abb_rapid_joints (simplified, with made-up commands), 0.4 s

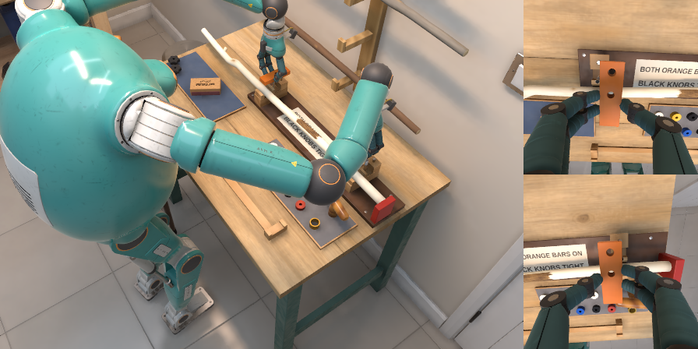R joints 51 64 -30 86 71 -99 124, 495 -403 890, 1 -2 -100, -17 -99 2, 24, tips 0 -20 144, 12 22 146, -12 22 146. L joints 101 20 -91 59 -79 75 -41, 532 -29 881, -1 0 -100, -17 -99 0, 24, tips 0 20 144, 12 -21 146, -12 -21 146. Torso joints 475. Base. Camera -255 -813 1849, 41 44 -80, 72 -69 0
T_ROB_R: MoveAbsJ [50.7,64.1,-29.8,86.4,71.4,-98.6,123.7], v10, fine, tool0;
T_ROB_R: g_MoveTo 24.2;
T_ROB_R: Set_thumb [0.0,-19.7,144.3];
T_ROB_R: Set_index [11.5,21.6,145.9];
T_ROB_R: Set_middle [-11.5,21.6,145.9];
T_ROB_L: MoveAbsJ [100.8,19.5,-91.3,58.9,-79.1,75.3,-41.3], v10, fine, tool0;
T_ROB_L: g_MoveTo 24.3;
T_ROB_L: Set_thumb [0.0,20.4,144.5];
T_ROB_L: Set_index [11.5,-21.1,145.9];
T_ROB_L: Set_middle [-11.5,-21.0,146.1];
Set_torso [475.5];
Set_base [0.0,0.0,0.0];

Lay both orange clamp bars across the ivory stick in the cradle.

T_ROB_R: MoveAbsJ [49.1,63.6,-30.3,82.0,70.1,-95.3,118.4], v100, fine, tool0;
T_ROB_R: g_MoveTo 9.7;
T_ROB_R: Set_thumb [0.0,0.2,136.2];
T_ROB_R: Set_index [11.5,5.0,140.2];
T_ROB_R: Set_middle [-11.5,5.0,140.2];
T_ROB_L: MoveAbsJ [98.7,20.8,-91.8,57.5,-79.8,74.0,-44.2], v80, fine, tool0;
T_ROB_L: g_MoveTo 9.5;
T_ROB_L: Set_thumb [0.0,2.3,137.4];
T_ROB_L: Set_index [11.5,-6.2,141.0];
T_ROB_L: Set_middle [-11.5,-6.0,141.1];
